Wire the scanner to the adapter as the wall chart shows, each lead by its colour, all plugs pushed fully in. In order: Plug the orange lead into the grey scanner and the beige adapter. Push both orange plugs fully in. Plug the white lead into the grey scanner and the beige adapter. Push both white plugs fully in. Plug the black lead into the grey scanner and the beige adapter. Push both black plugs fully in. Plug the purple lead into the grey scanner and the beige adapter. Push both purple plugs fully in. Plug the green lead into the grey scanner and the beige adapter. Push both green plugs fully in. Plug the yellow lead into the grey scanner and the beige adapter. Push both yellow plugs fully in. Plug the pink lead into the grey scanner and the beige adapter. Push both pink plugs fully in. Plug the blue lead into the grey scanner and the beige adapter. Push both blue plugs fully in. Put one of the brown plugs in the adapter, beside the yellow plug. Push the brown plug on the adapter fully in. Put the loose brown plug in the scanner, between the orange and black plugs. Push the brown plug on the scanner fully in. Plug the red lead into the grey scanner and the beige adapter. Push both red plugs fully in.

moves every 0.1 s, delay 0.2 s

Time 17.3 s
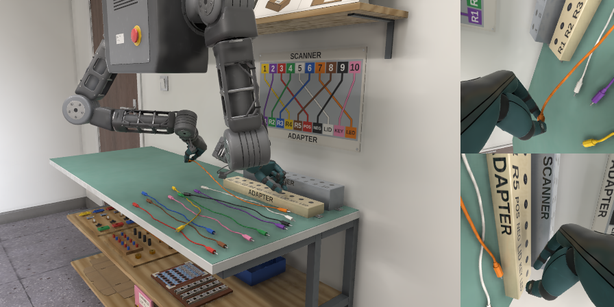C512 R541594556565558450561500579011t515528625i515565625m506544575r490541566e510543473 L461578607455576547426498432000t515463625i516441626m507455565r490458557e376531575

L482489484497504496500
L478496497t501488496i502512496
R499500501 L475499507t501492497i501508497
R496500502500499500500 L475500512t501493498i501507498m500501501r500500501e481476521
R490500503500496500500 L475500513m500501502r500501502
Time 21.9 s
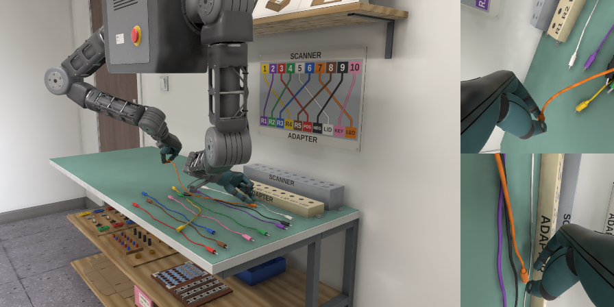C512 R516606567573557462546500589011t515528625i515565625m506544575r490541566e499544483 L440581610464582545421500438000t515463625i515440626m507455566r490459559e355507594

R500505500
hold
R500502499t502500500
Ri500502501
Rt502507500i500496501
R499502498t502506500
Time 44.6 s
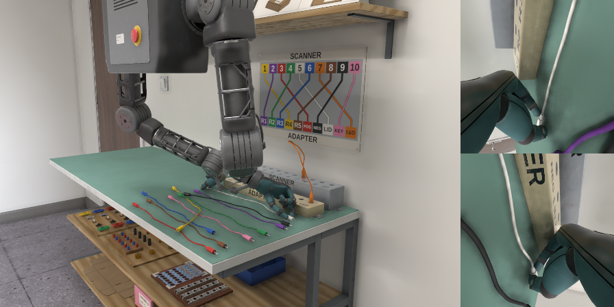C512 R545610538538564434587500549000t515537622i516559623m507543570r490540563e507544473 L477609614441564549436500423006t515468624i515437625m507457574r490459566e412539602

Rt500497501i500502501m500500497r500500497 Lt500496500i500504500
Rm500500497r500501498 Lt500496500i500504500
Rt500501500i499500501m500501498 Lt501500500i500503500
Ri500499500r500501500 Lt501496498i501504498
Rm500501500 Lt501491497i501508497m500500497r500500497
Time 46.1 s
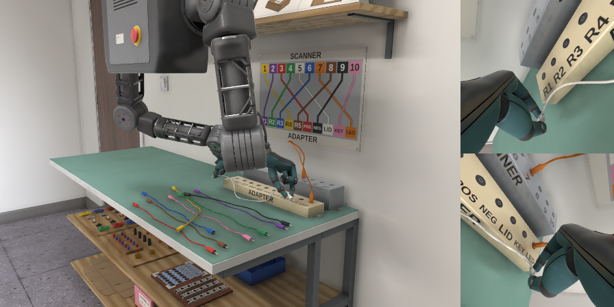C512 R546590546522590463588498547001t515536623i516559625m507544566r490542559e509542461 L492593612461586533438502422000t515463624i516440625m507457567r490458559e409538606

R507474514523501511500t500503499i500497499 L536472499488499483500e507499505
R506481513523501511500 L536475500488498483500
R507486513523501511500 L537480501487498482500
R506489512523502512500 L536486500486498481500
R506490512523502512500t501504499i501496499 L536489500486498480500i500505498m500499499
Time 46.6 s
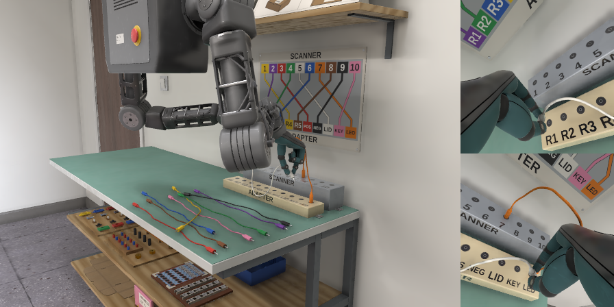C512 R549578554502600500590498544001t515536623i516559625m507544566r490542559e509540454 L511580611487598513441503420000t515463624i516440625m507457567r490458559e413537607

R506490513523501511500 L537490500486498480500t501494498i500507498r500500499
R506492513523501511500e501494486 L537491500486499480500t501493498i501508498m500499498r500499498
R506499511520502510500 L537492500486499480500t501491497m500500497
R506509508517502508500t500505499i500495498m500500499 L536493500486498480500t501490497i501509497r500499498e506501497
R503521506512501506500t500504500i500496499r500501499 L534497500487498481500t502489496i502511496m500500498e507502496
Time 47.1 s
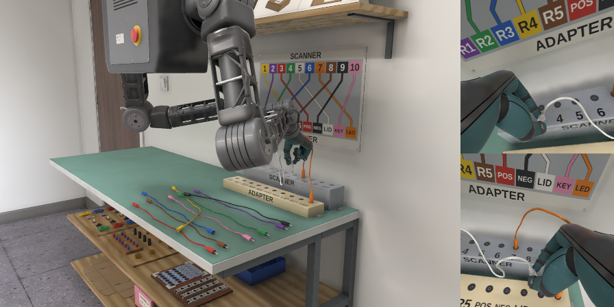C512 R551572563482589541591499541000t515536623i516559625m507544566r490542559e508537447 L532574610523597487444502417000t515463624i516441625m507455565r490458558e416539605

R503531504508501504500 L530503500488498483500e507503493
R502535503506501503500t500503499 L524513499491499486500t502488496e506504491
R501534503505500502500t501504499m500500501r500499500 L518521499493499490500t501488496e506503491
R501526502504500501500i501495499r500499501 L511521500495499493500e505502493
R502517501 L507514500
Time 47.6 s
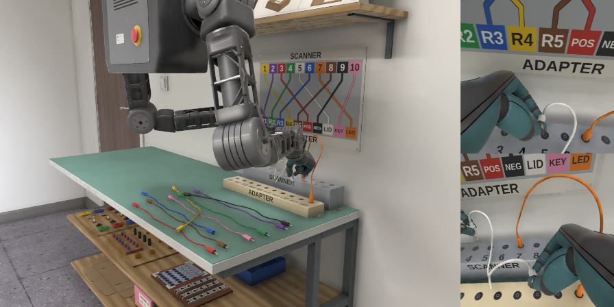C512 R552586566475578557592501540000t515536624i516559625m507544565r490543558e506537445 L549575609550581468446500416000t515463624i516441625m507455563r490457556e420540602

R500508500 L502508500499500498500t501490497i501509497
Rt500505499 Lt501494498i501505498
R500500500 L500501500t501495499i501504499m500500501r500500501
Lm499500502r500501502
Li500505499
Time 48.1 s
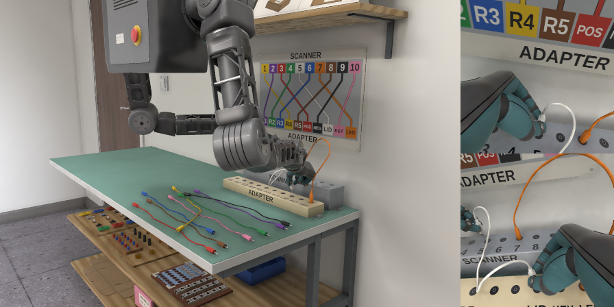C512 R552592566475577559592500540000t515536624i516558625m507544566r490542559e507537447 L552580609555576465447500415000t515463624i516441625m507455563r490457556e422540600

Lm500500502
R499502500 L500502500
R499504501 L502506499
R499506501 L502508498
R500506500 L501507499
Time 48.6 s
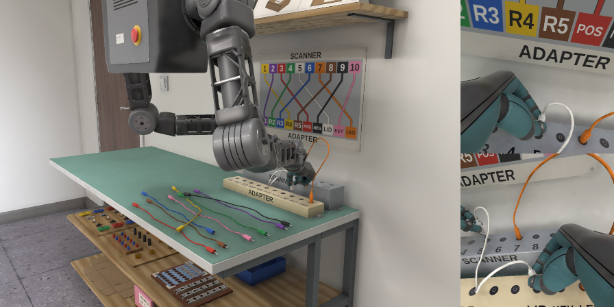C512 R552593567475577559592500540000t515536624i516558625m507544566r490542559e506538447 L552581609555576466447500415000t515463624i516440625m507455566r490458558e422540600

R500505500 L500505500
R500504500 L500504500
R500503500 L500503500
L500502500
R500501500
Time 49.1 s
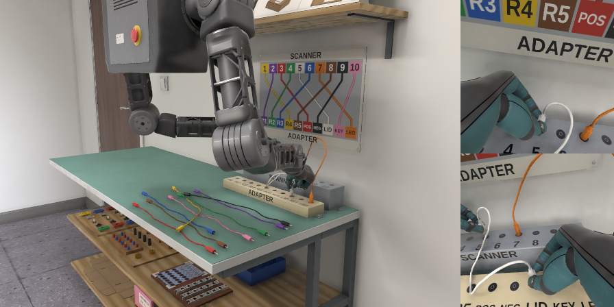C512 R552596567475577559592500540000t515536624i516558625m507544566r490542559e506538448 L553584608555576465447500415000t515463624i516440625m507455566r490458558e423541599

hold
Rt501505498
hold
L500501500
R500501499t502507498i501493498 Lt500494498i501507498
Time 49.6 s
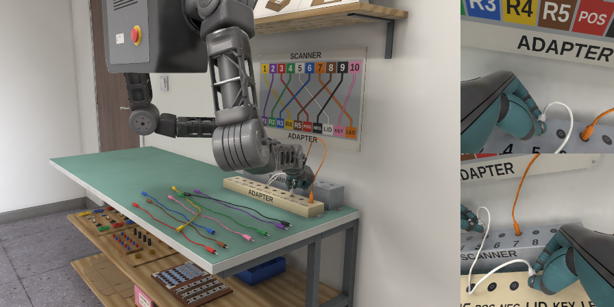C512 R552596567475577559592500540000t515536624i516558625m507544566r490542559e506538448 L553584608555576465447500415000t515463624i516440625m507455566r490458558e423541599

R499502499m500501499r500501499 L499502500t500492497i502509497m500500499
R499503499t501507498m500501498 L499502499t500491497i502510497m500500498r500499499
Rr500501498 Lt499492497i501508497
R499501500500500501500t501509497i501491497 Lt500491497i501510497m500500498r500499498
Rt501511497i501490497m500500499 Lt500489496i501511496
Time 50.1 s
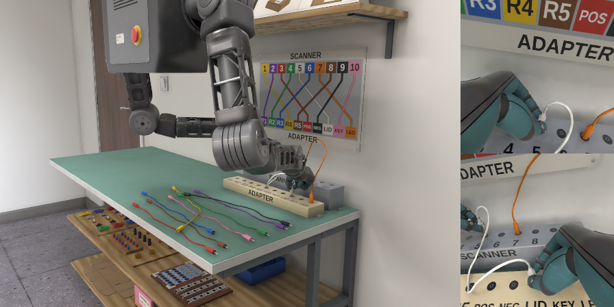C512 R552596567475577559592500540000t516537624i516558625m507545565r490543558e506538448 L553585608555576466447500415000t515463624i516441625m507455564r490457557e423541599

Rt501512496i502488496r500500499 Lt501487496i502513496
Rt501514495i502487495m500500499 Lt501485495i503514495
Rt501515495i502485494 Lt501484494i503516494
Ri503484494
R500502499t502516494i503485494
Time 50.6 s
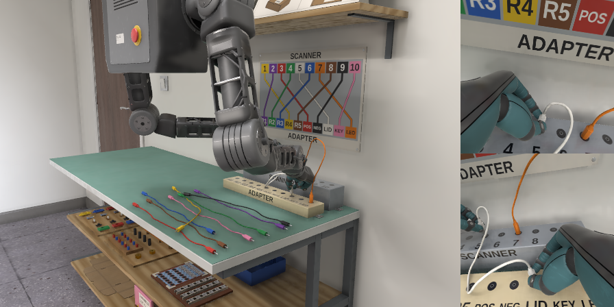C512 R552596567474577559592500540000t515537624i516557625m507545563r490543556e506538448 L553585608555576466447500415000t515462624i517441625m507455563r490457556e423541599

hold
hold
hold
hold
R500502499499500502500 L499502500
R501502498499500503500 L498503501
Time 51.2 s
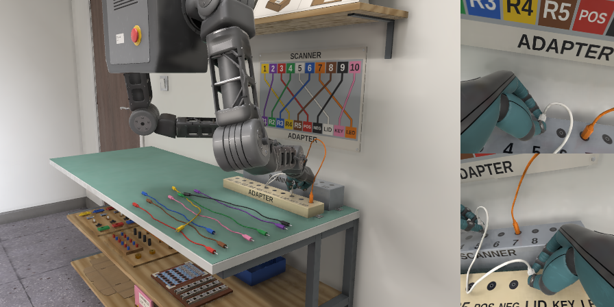C512 R552596566474577559592501540000t516537624i517557625m507545563r490543556e506538448 L553585608555576465447500415000t515462624i517441625m507455563r490457556e423541599

R501503497499500502500 L497504501
R500505498 L497505500
R499506499 L498506499
R499506499 L499507499
L499505499
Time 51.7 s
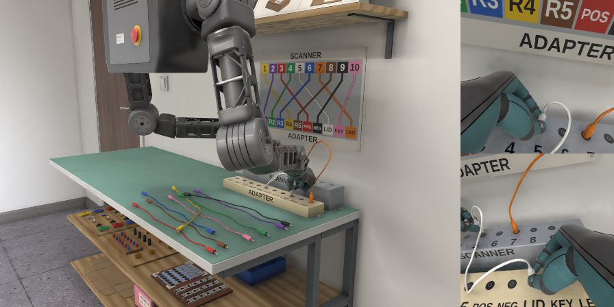C512 R553597566472576558592503540000t516537624i517557625m507545563r490543556e508538447 L552586609555576466447500415000t515462624i517441625m507455563r490457556e422541599

R499503499
R499502500 L499503500
R500500500 L499501500
hold
L500501500
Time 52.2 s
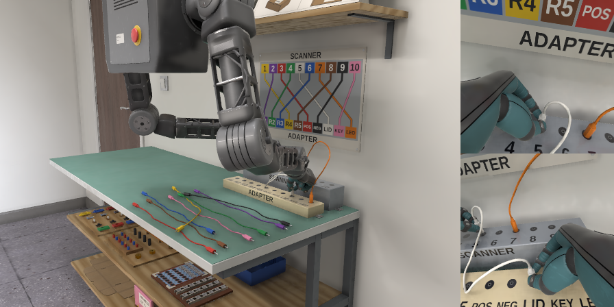C512 R553597566472576558592503540000t516537624i517557625m507545563r490543556e508538448 L552586609555576465447500415000t515462624i517441625m507455563r490457556e422541599

Rt501510497i501489496m500500499
Rt501512496i501488495
Rt501510497i501490497 Lt501489496i501512495
Rt500504499i500497499m500500501 Lt500496499i500504499
R500501500t500499500i501501500 L501500500t500501500i500499500
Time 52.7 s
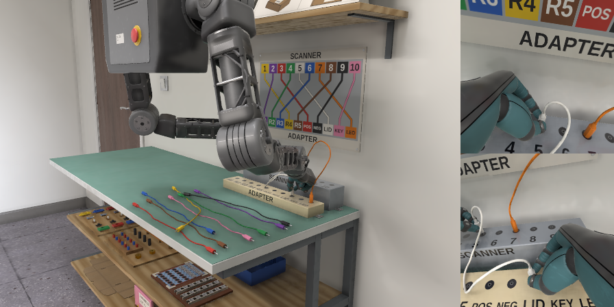C512 R553597566472576558592504540000t516537624i516557625m507545563r490543556e508538448 L552586609555576465447500415000t515462624i516441625m507455563r490457556e422541599

Rt500497500i500503500 Lt500503500i500497500
Ri500503500 L501500500i500497500
R500500501t500498500 Lt500502500
R500498501t500498500m500500502r500499502 L501498500i501500500
R499493502501500499500i499501500m500498504r500499505 L501493500t500502500i500501500m500500502r500501502
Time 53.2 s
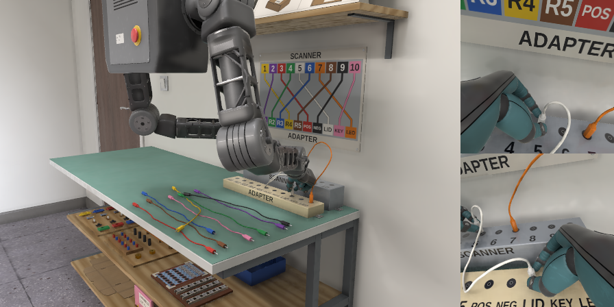C512 R553598566472577558592504540004t516534624i517561625m507545564r490543556e508538448 L553586609554576465447500415003t515465624i516438625m507455563r490457556e423541599

R498488502502501497500t500498500m499499503r500499505 L502487500501499500500t500502500i499500500m500502504r500502505
R499490502m499498505r500499506 L501490500t500502500m500501503r500501505
Rm500498504r500499505 Lt500502500m499500507r500501505
Rm500499504r500499504 Lr500501505
hold
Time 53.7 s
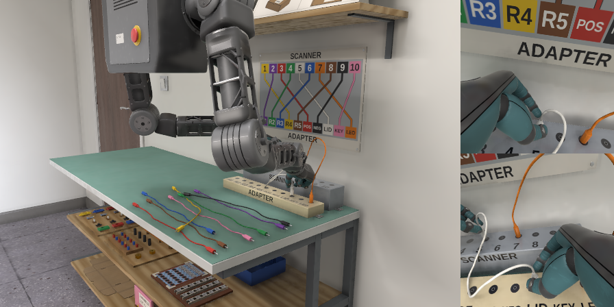C512 R552594567474576559592501539006t515532624i516562625m506543569r490541563e506538448 L553582609555577467448500415006t515468624i515438625m507457566r490458561e423541598

Rt499504500i500495500m500502504 Lt500496500i500505500m500500504r500501503
hold
R500499500t499504500i500495500 Lt500496500i500505500
Rt500504500i500495500 Lt500496500i501505500
R500500500t500504500i500495500 Li501505500
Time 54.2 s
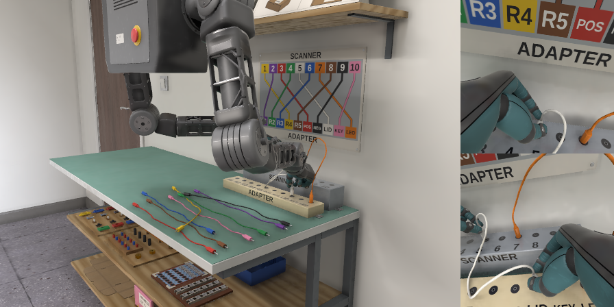C512 R552594567474576559592500539000t515535624i516558626m507544574r490540566e506538448 L553582609555577467448500415000t515465624i516442626m506457574r490460566e423541598

Rt501504500i501494500 Lt500496500i501506500
Rt501503499i501495498 Lt500497499i500504498
Rt501511497i502488496m500500497r500500498 Lt501489497i502511496m500500497r500499498
Rt502518494i503482493r500500497 L500501499t502482494i503518493r500500497
R499503499t502519493i504481492m500500497r500500497 L500503499t502481493i503519492m500500497r500500497
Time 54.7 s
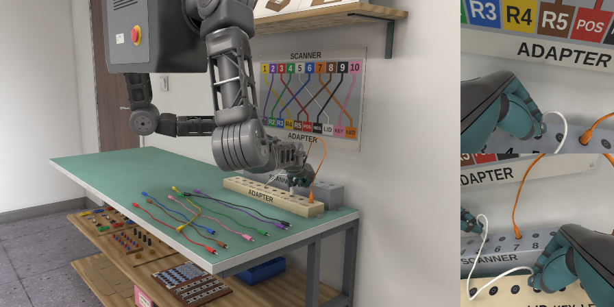C512 R553594567474576559592501539000t515537625i516554626m507544574r490540566e506538448 L553582609555577467448500415000t515463625i516446626m506457574r490460566e423541598

R499505499m500500497r500500497 L499505500m500500497r500500497
R499507498m500500497r500500497 L498507499m500500497r500500497
R498508497m500500497r500500497 L498508499m500500497r500500497
R498508496m500500497r500501497 L498508498m500500497r500500497
hold
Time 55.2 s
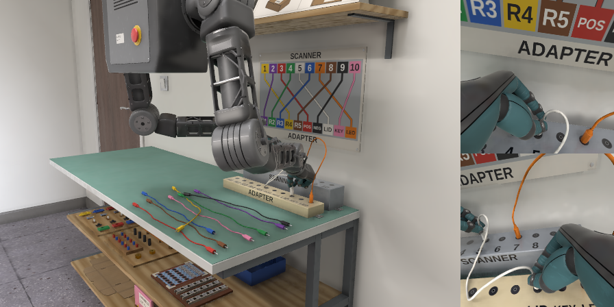C512 R553594567475576560592500539000t516538625i516553626m507544569r490540560e506538447 L553583609555576467448501415000t517462624i521447626m506457568r490460561e423541598

Rm500500497r500501498 Li498518492m500500497r500499497
hold
R497507498m500500497r500501498 Lm500499497
R496509497 L495509498r500499499
R495511495 L493511498
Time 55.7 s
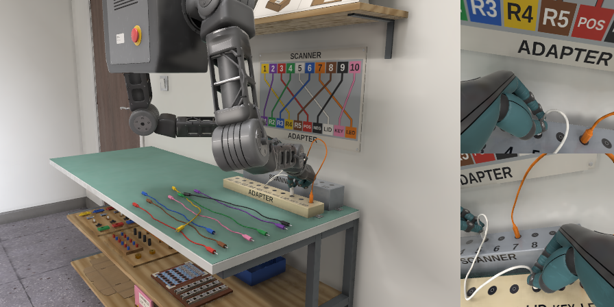C512 R553594567475576560592500539000t517538625i516553626m507544565r490542557e506538447 L553583609556576467448501415000t517462624i521447626m506456565r490459557e422541598

R495514494m500501499r500501499 L492514497
R495515494 L492517497
R494514495
hold
hold
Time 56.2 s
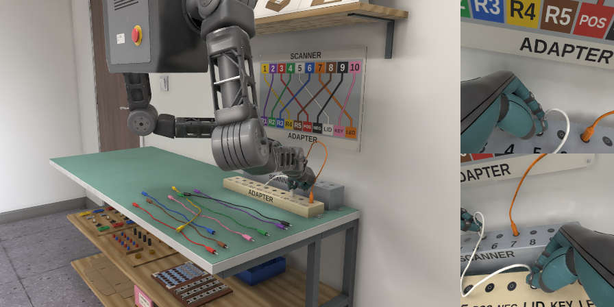C512 R553596566475575561592499539000t519538625i516552625m507545563r490543555e505538447 L552584609556576467448501415000t518461624i521446626m506455563r490458556e421541597

R497505498i503483493 L498505498t499484494r500499500
R499501500t498512496i502490496m500500502r500499503 L501500500t498490496i498513494m500500502r500500502e505498507
R500500501t497499499i499503499m500499506r500497506 L502500500t498502499i497501498m500501507r500501505e505498506
R500499501t497490500i497511500m500497509r500499507 L500500500t498510500i496490499m500501508r500501505e502499502
R499497497t498489500i497513500m500499509r500499506 L496498499t499510501i497487500m500501508r500501506e497499501
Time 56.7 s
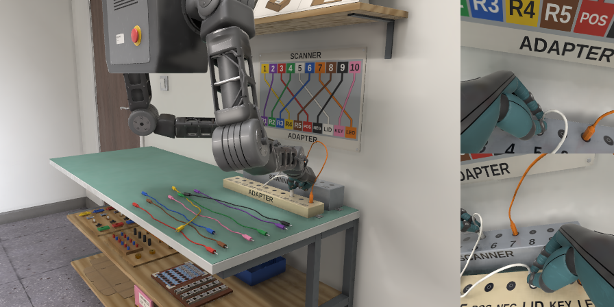C512 R553596566474576560592500539000t517538624i517554626m507544565r490542559e506538447 L553584609555577467448501415000t516463624i518446625m506456566r490458558e422541599

R499492492t499490500r500499505 L492493500t499509501i497488500m500500502r500501505e492499503
R496484485t500496500i499504500 L485484499t500503500i499495500m500500502r500501504e484498504
R493478477 L477478497i500499500m500500502e476498504
R489477473497499498500t500501500 L469478493502501503500i500501500m500500502
R487479473494498496500 L463481490504501506500
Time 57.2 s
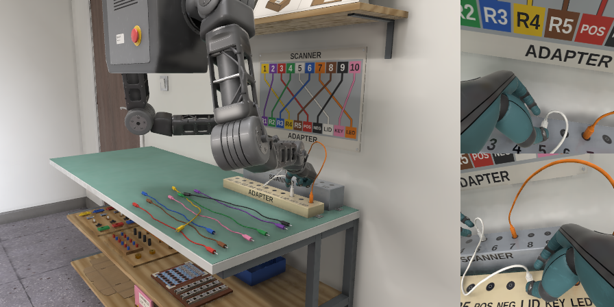C512 R552591561475576559592500539013t515527624i515566626m507543574r490540566e506536443 L548579609555577467448501415013t515473624i515433625m506457573r490460566e418541600

R488486477489497492500 L460489490508501512500
R490495481483496489500e493495492 L458499490511501517500
R493500486480495486500 L458505490513501520500
R494502487479495485500 L458508491515501521500
R493503487478496486500 L457510490515502522500
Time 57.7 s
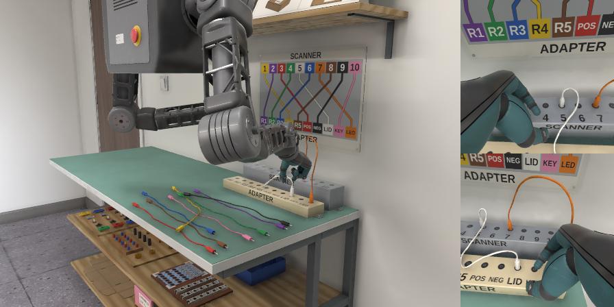C512 R547584548483589541590496544012t515528624i515566626m507543574r490540566e501530432 L526574604538590477446501416012t515472624i515434625m506457574r490460566e404539601

R493504487478496486500 L457511490515502523500e494498500
R494505488478495485500 L459511490515502523500e498499500
R494506488478495485500 L461511490516501523500
R493507488478495485500 L462513491516501523500
R493509489478496485500 L464515491515501523500
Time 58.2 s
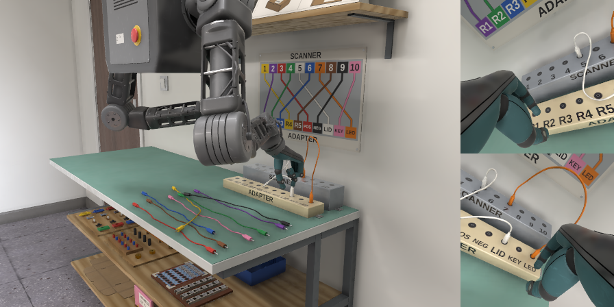C512 R544586539508600502584492554012t515528624i515566626m507543574r490540566e497532436 L502579600499600504443503418012t515472624i515434625m506457574r490460566e399537600

R494510490478496485500 L465515491515502523500
R494510490478495486500 L465515492515502522500e502504487
R494510489478495486500 L465515492515501522500e498505477
R494511488478496485500 L465516491515501522500e495505469
R495511489479496486500 L466516491514501521500e494503467
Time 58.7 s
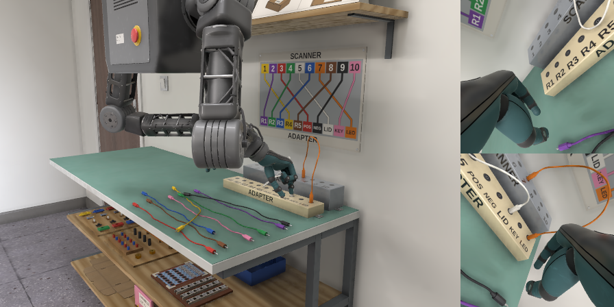C512 R542590532536586465576494564012t515528624i515566626m507543574r490540566e495536442 L481586597461586532441502420012t515472624i515434625m506457574r490460566e400539595

R495510491481496487500 L469514493513501519500e493502468
R496507493486497490500 L477511495510501515500e494501473
R497505495490498494500 L484508496507501510500e495500479
R499503497 L492504498503500505500e497499489
Le499499496
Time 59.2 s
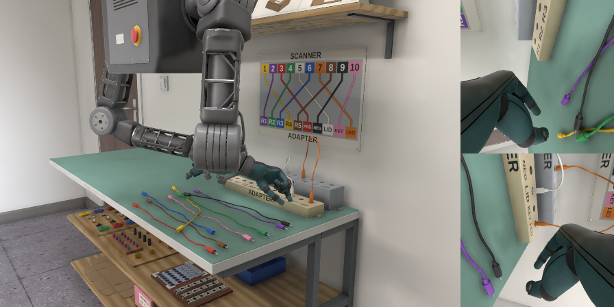C512 R540594526557559443571500571012t515528624i515566626m507543574r490540566e494539449 L464593594436558550439501421012t515472624i515434625m506457574r490460566e396540577

R501500500500500500500 L500500501500500500500
L500500500
R500501500 L500501500
R500506501500502500500 L500505501498497497500e498500491
R501513502500505500500 L499512503496493493500e496499483
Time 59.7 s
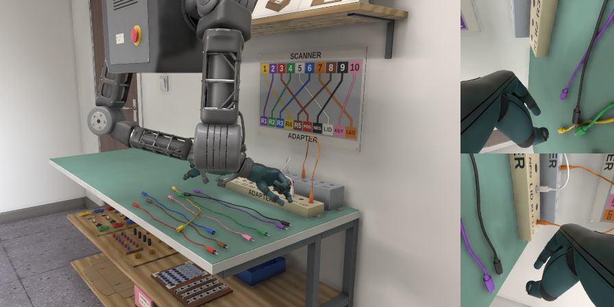C512 R540594526558558442571500571012t515528624i515566626m507543574r490540566e494539449 L463593594435557550439500421012t515472624i515434625m506457574r490460566e396540576

R501520503500508500500 L498519504494489489500e497498484
R502525503500510499500 L497523505492486487500
R502523503500509499500 L498521505493488488500
R501516502500506500500 L498516504495491491500
R500508501500503500500 L499508501497495495500
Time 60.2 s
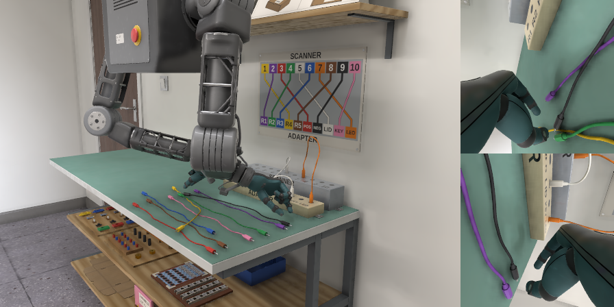C512 R540603527551557435579500562012t515528624i515566626m507543574r490540566e492541456 L462602595438572532454501411012t515472624i515434625m506457574r490460566e395540570

R500503500500501500500 L500502500
hold
R500500500
L500501500
R501504500 L500505501
R501508500500500501500 L500508502
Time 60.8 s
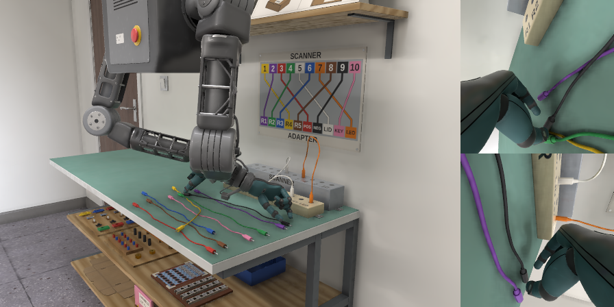C512 R540606527548557433581500558012t515528624i515566626m507543574r490540566e491542461 L462605595441576526459500409012t515472624i515434625m506457574r490460566e394539569

R501510500 L500510502
R500509500 L500510501
R500506499 L500507500
L498505500
Lt502499501
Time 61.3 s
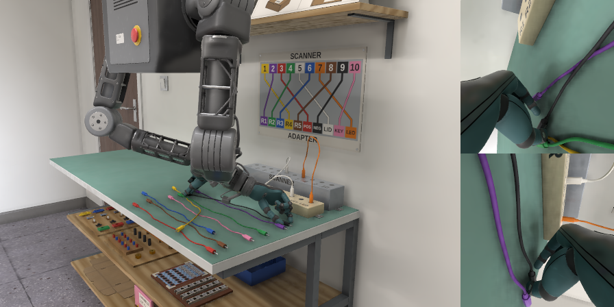C512 R541610527548557433581500558012t515528624i515566626m507543574r490540566e492542462 L463609596441576526460500409013t513473624i515434625m506457574r490460566e395540569

Lt503498501i500500501
hold
Lt504498500
Rt501500501
hold
